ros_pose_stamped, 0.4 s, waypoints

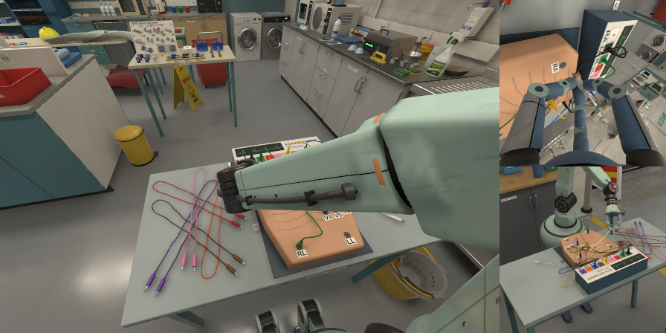R 412 74 155, 63 -35 -69, 62 -31 72, 11, tips 0 -20 147, 10 3 146, -11 0 145. Base. Head -13 46. Camera 56 192 587, 68 -16 -72, -22 -97 0
pose: {position: {x: 0.4117, y: 0.0743, z: 0.1549}, orientation: {x: 0.786, y: 0.479, z: 0.193, w: 0.340}}
gripper: {position: 0.0114}
thumb: {thumb_x: 0.0000, thumb_y: -0.0198, thumb_z: 0.1465}
index: {index_x: 0.0102, index_y: 0.0033, index_z: 0.1456}
middle: {middle_x: -0.0106, middle_y: -0.0003, middle_z: 0.1448}
base: {forward: 0.0000, left: 0.0000, turn_left: 0.000}
head: {pan: -0.225, tilt: 0.799}

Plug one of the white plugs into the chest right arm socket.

pose: {position: {x: 0.4033, y: 0.0882, z: 0.1406}, orientation: {x: 0.788, y: 0.462, z: 0.195, w: 0.357}}
gripper: {position: 0.0005}
thumb: {thumb_x: 0.0000, thumb_y: -0.0199, thumb_z: 0.1466}
index: {index_x: -0.0052, index_y: 0.0001, index_z: 0.1376}
middle: {middle_x: 0.0046, middle_y: -0.0007, middle_z: 0.1370}
base: {forward: -0.0001, left: 0.0000, turn_left: 0.000}
head: {pan: -0.223, tilt: 0.799}
